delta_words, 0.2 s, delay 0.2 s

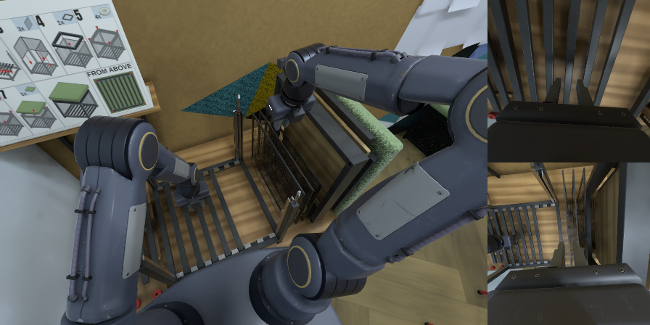R 108 465 464, -8 97 24, 93 -2 38, 16. L -174 773 348, 0 100 0, 92 0 38, 30. Base. Camera 881, 0 82 58, 100 0 0

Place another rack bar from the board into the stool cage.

R right 0 tipaway 0 L left 95 near 31 tipaway 0 B500500500
